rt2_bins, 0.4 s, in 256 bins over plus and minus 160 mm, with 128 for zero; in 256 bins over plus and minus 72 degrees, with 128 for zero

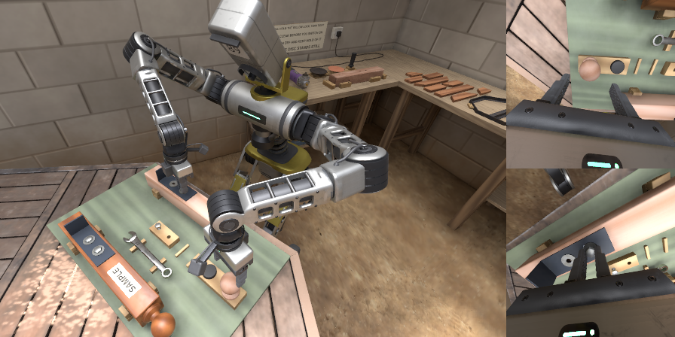R 379 -70 115, 0 0 -100, 26 97 0, 16. L 503 254 155, 0 0 -100, -17 -99 0, 74. Base. Camera 711 467 726, -60 -45 -66, -62 78 3

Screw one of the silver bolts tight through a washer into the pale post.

0 128 128 128 128 128 42 255 128 128 128 128 128 128 83 128 128 128
